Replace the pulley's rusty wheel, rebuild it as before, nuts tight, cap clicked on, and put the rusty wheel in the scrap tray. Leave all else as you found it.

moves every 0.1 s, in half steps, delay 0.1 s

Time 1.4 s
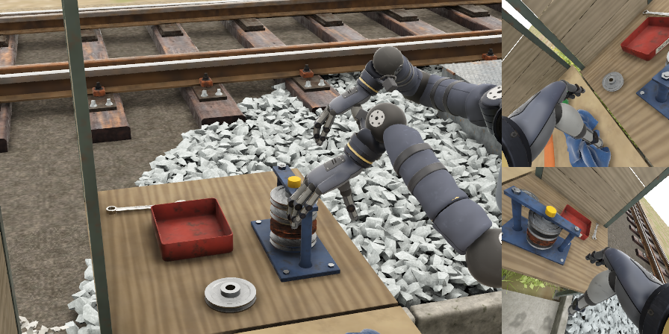C525 R557678677500600500400500492096t515488623i521606624m504606625r487607622l472604602e615667743 L535670565500600500600500508096t515512623i521394624m504394625r487393622l472396602e599657505

hold
R500496500 L500496500
R500484500e500484500 L500484500e500484500
R500468500e500466500 L500468500e500468500
R502454501e498460499 L502454501e499458502
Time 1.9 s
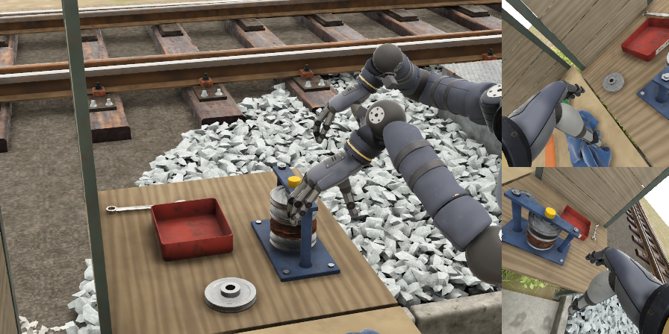C525 R556676677500600500400500492096t515488623i521606624m504606625r487607622l472604602e615666742 L535668565500600500600500508096t515512623i521394624m504394625r487393622l472396602e599656505

R502452501e496460499 L503452499e499456502
R500458500e496462499 L500456500e499460502
R500468500e498470499 L500468500e498468499
R501474498e500474500 L500476500e500474500
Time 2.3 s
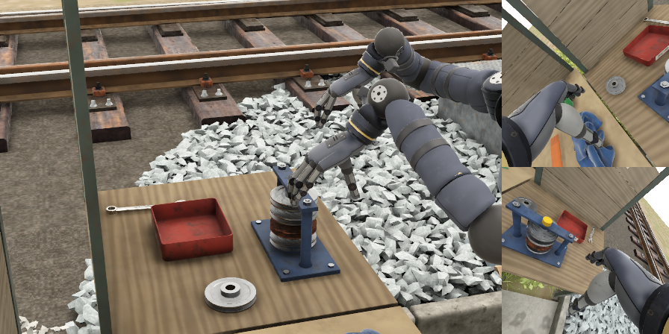C525 R557666677500600500400500492096t515488623i521606624m504606625r487607622l472604602e615657742 L535658565500600500600500508096t515512623i521394624m504394625r487393622l472396602e599647505

R501472498e500472500 L500474500e500472500
R500468500e500468500 L500468500e500468500
R500472500e502470501 L500470500e500470500
R500470500e502468501 L500470500e500470500
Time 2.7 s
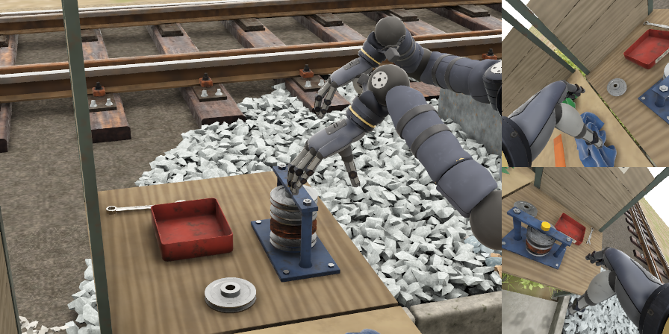C525 R557660677500600500400500492096t515488623i521606624m504606625r487607622l472604602e614650742 L535652565500600500600500508096t515512623i521394624m504394625r487393622l472396602e599640505

R500464500e500466500 L500466500e500466500
R500466500e502464501 L500466500e500466500
R501478498e507466503 L502476501e503470497
hold
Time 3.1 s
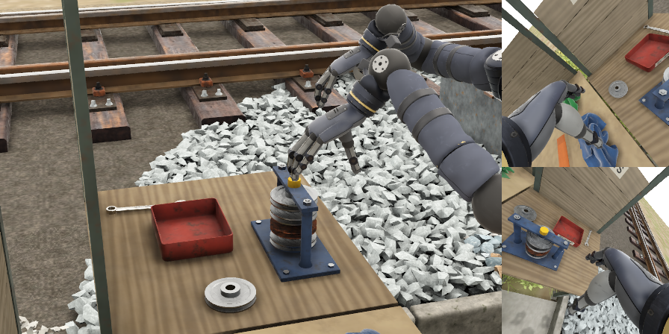C525 R556653677500600500400500492096t515488623i521606624m504606625r487607622l472604602e615643742 L535645565500600500600500508096t515512623i521394624m504394625r487393622l472396602e599633505

hold
R499500502
L498498499
hold
